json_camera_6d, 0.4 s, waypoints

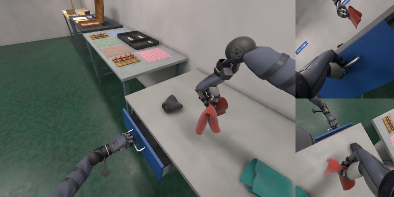R 247 26 518, 34 84 43, -75 -4 66, 5, tips 15 29 125, 22 49 125, 3 48 126, -13 47 121, -28 49 110. L -80 255 736, 65 20 73, -54 80 25, 0, tips 14 -42 123, 20 -54 125, 5 -53 125, -13 -57 122, -28 -57 109. Base. Head 0 42. Camera 1388, 0 -74 -67
{"right": {"position": [0.247, 0.026, 0.518], "rotation": [-0.571, 0.548, -0.611, -0.748, -0.042, 0.662], "gripper": 0.005, "thumb": [0.015, 0.029, 0.125], "index": [0.022, 0.049, 0.125], "middle": [0.003, 0.048, 0.126], "ring": [-0.013, 0.047, 0.121], "little": [-0.028, 0.049, 0.110]}, "left": {"position": [-0.080, 0.255, 0.736], "rotation": [0.539, 0.561, -0.629, -0.539, 0.803, 0.255], "gripper": 0.000, "thumb": [0.014, -0.042, 0.123], "index": [0.020, -0.054, 0.125], "middle": [0.005, -0.053, 0.125], "ring": [-0.013, -0.057, 0.122], "little": [-0.028, -0.057, 0.109]}, "base": [0.000, 0.000, 0.000], "head": [-0.001, 0.731]}

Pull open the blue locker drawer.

{"right": {"position": [0.246, 0.026, 0.517], "rotation": [-0.572, 0.549, -0.610, -0.747, -0.042, 0.663], "gripper": 0.001, "thumb": [0.017, 0.052, 0.118], "index": [0.020, 0.038, 0.121], "middle": [0.004, 0.042, 0.123], "ring": [-0.013, 0.047, 0.121], "little": [-0.028, 0.050, 0.109]}, "left": {"position": [-0.216, 0.310, 0.669], "rotation": [0.539, 0.552, -0.637, -0.530, 0.809, 0.253], "gripper": 0.000, "thumb": [0.020, -0.077, 0.103], "index": [0.020, -0.034, 0.114], "middle": [0.005, -0.047, 0.122], "ring": [-0.012, -0.050, 0.119], "little": [-0.026, -0.053, 0.108]}, "base": [0.000, 0.000, 0.000], "head": [-0.001, 0.732]}
